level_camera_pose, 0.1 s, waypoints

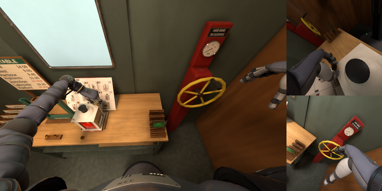R 387 237 221, 0 100 0, -5 0 100, 96, tips 15 -12 123, 21 106 124, 4 106 125, -13 107 122, -28 104 102. L -347 574 408, 0 100 0, -100 0 10, 19, tips 16 -30 124, 23 -64 125, 6 -65 125, -10 -40 58, -21 -40 53. Base. Camera 770, 0 76 65, 100 0 0
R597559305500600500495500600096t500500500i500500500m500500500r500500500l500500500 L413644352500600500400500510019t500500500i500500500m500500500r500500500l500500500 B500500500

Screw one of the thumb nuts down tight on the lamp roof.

L414644352500600500400500495024t500501500i500497500m500498500r501500502l500500501 B500500501
